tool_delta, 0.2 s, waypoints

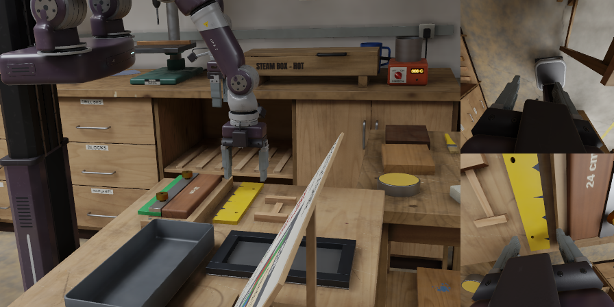R 17 427 1272, -1 100 0, -96 -1 29, 76. L -38 327 1679, 0 100 0, -40 0 -92, 68. Base. Camera 478, -1 28 96, 100 5 0

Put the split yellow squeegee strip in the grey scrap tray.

R501499513500500500488 L500500500 B500500500
